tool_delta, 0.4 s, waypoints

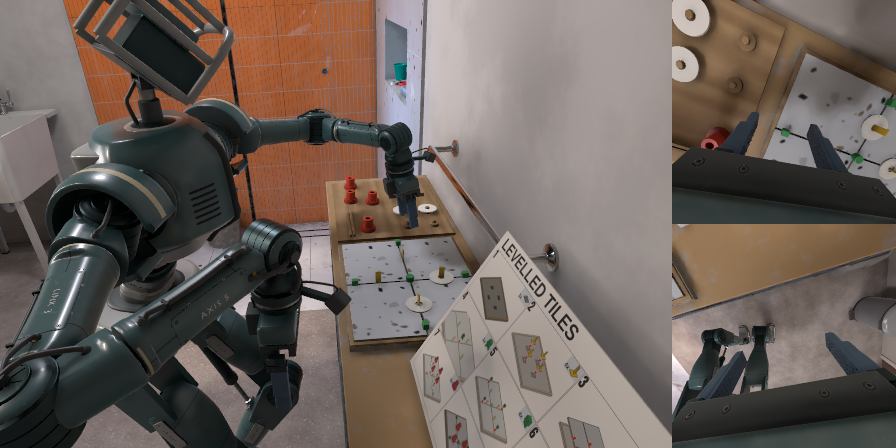R -98 506 520, -1 100 0, 1 0 -100, 110. L 155 542 1065, 16 99 2, 21 -2 -98, 68. Base. Camera 635, -2 46 89, 100 5 0

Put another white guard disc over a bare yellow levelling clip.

L540345507502485490500 B500500500
